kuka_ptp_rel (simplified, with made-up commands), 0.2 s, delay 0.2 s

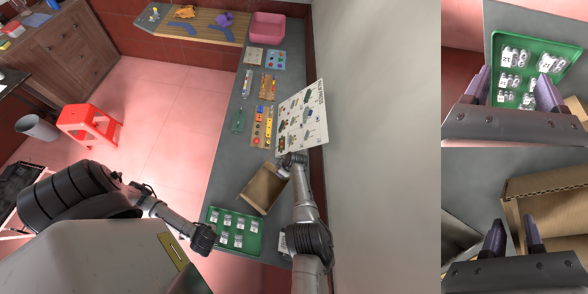R joints 51 -5 -64 32 45 -72 -61, 596 -16 843, 0 0 -100, -99 -12 0, 30. L joints -9 20 -68 123 -2 -98 14, 115 19 863, 4 -6 -100, 82 57 0, 68. Torso joints 502. Base. Camera 201 45 1629, 29 31 -90, 74 -67 0

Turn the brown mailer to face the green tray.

R: PTP_REL {A1 0.11, A2 -0.17, A3 0.05, A4 -0.43, A5 0.06, A6 0.15, A7 -0.23}
R: GRIP(20.3)
